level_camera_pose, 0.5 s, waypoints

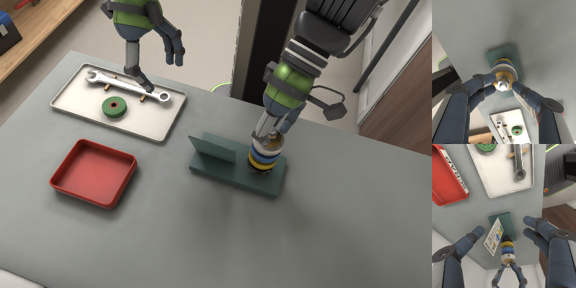R -82 413 417, 26 96 -14, 48 0 88, 66, tips 0 -42 145, 12 41 147, -12 41 147. L 124 432 300, 0 100 0, -66 0 -75, 26, tips 0 22 145, 12 -22 147, -12 -21 147. Base. Camera 596, 5 85 53, 100 -5 0
R480603354526596486548500588066t500500500i500500500m500500500 L531608325500600500434500425026t500500500i500500500m500500500 B500500500

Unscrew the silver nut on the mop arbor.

R480603354526595486548500588066t500499500 L531608325500600500420500440026t500501500
